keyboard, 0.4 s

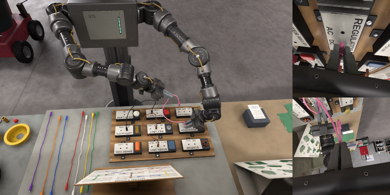R 130 751 599, 78 62 5, -6 0 100, 2. L 251 964 534, -55 84 6, -11 0 -99, 11. Base. Camera 1032, 0 79 62, 100 0 0

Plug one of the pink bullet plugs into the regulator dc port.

R> x2 L> r10 x10
